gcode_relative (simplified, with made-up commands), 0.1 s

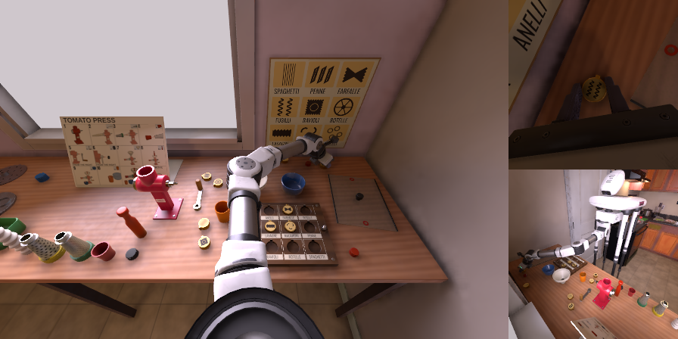R 927 -343 27, 34 -53 -78, -84 -54 -1, 37. Base. Head 0 43. Camera 253 0 610, 73 0 -68, 0 -100 0

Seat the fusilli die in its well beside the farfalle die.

G91 G1 X-1.1 Y0.0 Z9.0 A0.0 B0.0 C0.5 S27.5
